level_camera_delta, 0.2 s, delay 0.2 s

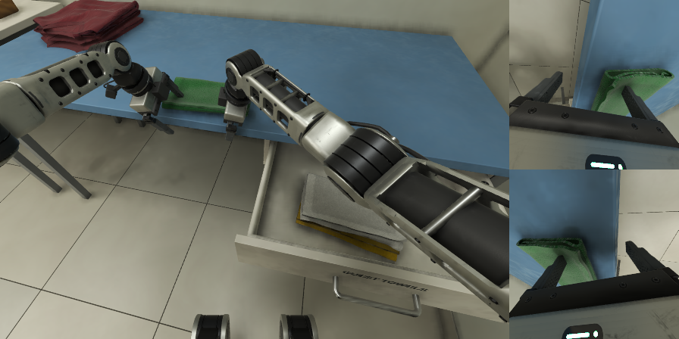R -60 420 513, -20 89 40, -15 38 -91, 110. L -233 420 541, 31 89 32, 15 -38 91, 110. Base. Head 0 52. Camera 1221, 0 79 62, 100 0 0

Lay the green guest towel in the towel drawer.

R499501483499501500499 L499501485499501500500 B500500500
